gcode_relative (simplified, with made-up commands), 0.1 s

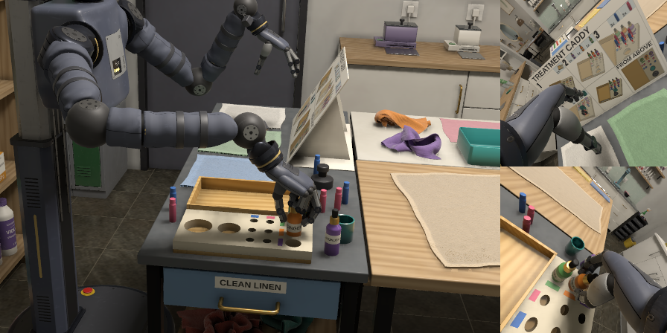R 633 -426 68, 0 0 -100, 100 1 0, 29, tips 15 25 124, 24 68 125, 6 69 125, -10 43 56, -22 41 51. L 531 302 200, 0 0 -100, -100 0 0, 96, tips 15 12 123, 21 -106 124, 4 -106 125, -13 -107 122, -28 -104 102. Base. Camera 656 -1675 689, -9 92 -38, 99 11 4

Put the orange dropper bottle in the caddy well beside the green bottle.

T1 G91 G1 X0.0 Y0.0 Z0.0 A0.0 B0.0 C0.0 S38.3
T1 M100 (thumb) 0.0 -3.7 0.0
T1 M100 (index) 0.0 4.0 0.0
T1 M100 (middle) 0.0 3.8 0.0
T1 M100 (ring) 0.1 -1.1 2.1
T1 M100 (little) -0.2 0.0 1.5
